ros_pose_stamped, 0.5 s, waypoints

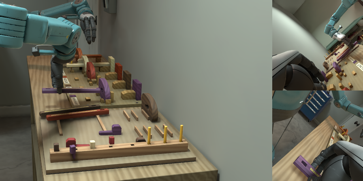R 358 -182 68, 3 3 -100, 1 100 3, 15, tips 15 31 124, 24 61 125, 6 61 125. L 521 160 164, 4 -53 -85, -6 85 -53, 5, tips 15 -37 124, 21 -56 125, 4 -57 125. Base. Camera 220 -1396 424, 30 91 -28, 95 -30 4
right_pose: {position: {x: 0.3575, y: -0.1818, z: 0.0675}, orientation: {x: 0.007, y: 1.000, z: 0.013, w: 0.014}}
right_gripper: {position: 0.0147}
right_thumb: {thumb_x: 0.0152, thumb_y: 0.0311, thumb_z: 0.1242}
right_index: {index_x: 0.0243, index_y: 0.0606, index_z: 0.1254}
right_middle: {middle_x: 0.0059, middle_y: 0.0610, middle_z: 0.1251}
left_pose: {position: {x: 0.5207, y: 0.1598, z: 0.1641}, orientation: {x: -0.035, y: 0.961, z: -0.275, w: 0.012}}
left_gripper: {position: 0.0050}
left_thumb: {thumb_x: 0.0150, thumb_y: -0.0367, thumb_z: 0.1242}
left_index: {index_x: 0.0209, index_y: -0.0562, index_z: 0.1250}
left_middle: {middle_x: 0.0042, middle_y: -0.0572, middle_z: 0.1254}
base: {forward: 0.0000, left: 0.0000, turn_left: 0.000}

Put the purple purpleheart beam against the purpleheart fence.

right_pose: {position: {x: 0.3580, y: -0.1454, z: 0.0508}, orientation: {x: 0.007, y: 1.000, z: 0.015, w: 0.016}}
right_gripper: {position: 0.0004}
right_thumb: {thumb_x: 0.0164, thumb_y: 0.0443, thumb_z: 0.1204}
right_index: {index_x: 0.0231, index_y: 0.0536, index_z: 0.1233}
right_middle: {middle_x: 0.0056, middle_y: 0.0550, middle_z: 0.1228}
left_pose: {position: {x: 0.5207, y: 0.1596, z: 0.1641}, orientation: {x: -0.035, y: 0.961, z: -0.275, w: 0.012}}
left_gripper: {position: 0.0052}
left_thumb: {thumb_x: 0.0151, thumb_y: -0.0365, thumb_z: 0.1242}
left_index: {index_x: 0.0209, index_y: -0.0564, index_z: 0.1250}
left_middle: {middle_x: 0.0042, middle_y: -0.0572, middle_z: 0.1247}
base: {forward: -0.0001, left: 0.0000, turn_left: 0.000}
